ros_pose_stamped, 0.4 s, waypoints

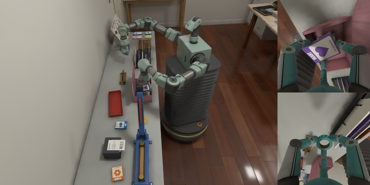R 546 -363 161, -1 13 -99, -94 33 5, 39, tips 0 -25 146, 25 14 146, -24 14 146. L 490 146 121, -1 -1 -100, 100 -5 -1, 77, tips 0 45 147, 41 -24 146, -40 -24 146. Base. Camera 748 1263 1175, -13 -71 -69, -97 24 -7
right_pose: {position: {x: 0.5460, y: -0.3633, z: 0.1612}, orientation: {x: -0.577, y: 0.814, z: 0.055, w: 0.031}}
right_gripper: {position: 0.0387}
right_thumb: {thumb_x: 0.0000, thumb_y: -0.0254, thumb_z: 0.1463}
right_index: {index_x: 0.0251, index_y: 0.0144, index_z: 0.1462}
right_middle: {middle_x: -0.0238, middle_y: 0.0140, middle_z: 0.1460}
left_pose: {position: {x: 0.4897, y: 0.1455, z: 0.1209}, orientation: {x: -0.724, y: -0.690, z: 0.005, w: 0.000}}
left_gripper: {position: 0.0766}
left_thumb: {thumb_x: 0.0000, thumb_y: 0.0450, thumb_z: 0.1467}
left_index: {index_x: 0.0407, index_y: -0.0243, index_z: 0.1463}
left_middle: {middle_x: -0.0400, middle_y: -0.0237, middle_z: 0.1464}
base: {forward: 0.0000, left: 0.0000, turn_left: 0.000}

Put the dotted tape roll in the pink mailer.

right_pose: {position: {x: 0.5461, y: -0.3637, z: 0.1610}, orientation: {x: -0.577, y: 0.814, z: 0.055, w: 0.031}}
right_gripper: {position: 0.0242}
right_thumb: {thumb_x: 0.0000, thumb_y: -0.0166, thumb_z: 0.1430}
right_index: {index_x: 0.0124, index_y: 0.0079, index_z: 0.1419}
right_middle: {middle_x: -0.0123, middle_y: 0.0074, middle_z: 0.1419}
left_pose: {position: {x: 0.4912, y: 0.1149, z: 0.1181}, orientation: {x: -0.797, y: -0.603, z: 0.002, w: -0.002}}
left_gripper: {position: 0.0616}
left_thumb: {thumb_x: 0.0000, thumb_y: 0.0408, thumb_z: 0.1463}
left_index: {index_x: 0.0247, index_y: -0.0200, index_z: 0.1434}
left_middle: {middle_x: -0.0240, middle_y: -0.0193, middle_z: 0.1435}
base: {forward: 0.0000, left: -0.0001, turn_left: 0.000}
